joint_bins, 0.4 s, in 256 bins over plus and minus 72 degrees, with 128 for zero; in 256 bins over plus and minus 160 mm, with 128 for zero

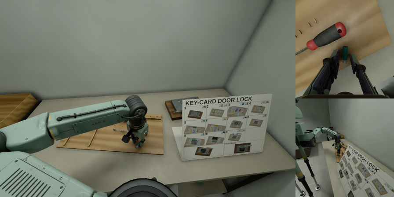R joints -72 101 90 141 -97 -81 -27, 533 6 809, 0 0 -100, -67 -74 0, 28. Torso joints 618. Base. Camera 239 -9 1355, 74 -8 -66, -10 -99 0

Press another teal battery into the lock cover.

129 127 133 128 132 130 127 60 128 128 128 128
